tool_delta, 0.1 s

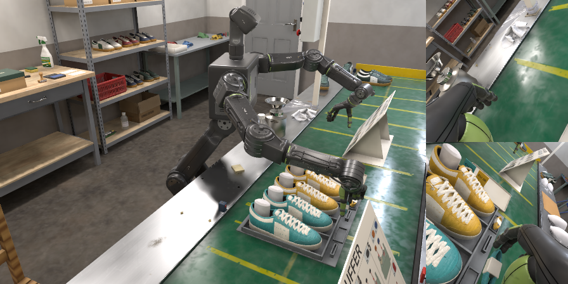R 446 719 986, 2 100 2, 50 -2 86, 66, tips 15 6 124, 24 87 125, 6 87 125, -10 43 56, -22 42 51. L 656 694 1681, -3 100 -1, 55 1 -83, 94, tips 15 7 124, 21 -101 126, 4 -101 125, -13 -102 121, -28 -99 105. Base. Camera 837, -1 43 90, 100 1 0

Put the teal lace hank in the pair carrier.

R495477538501500501485t502525498i499488500m500488498r500500500l501499500 L500500500500500500501t500500500i500500500m500499500r500500501 B500500500
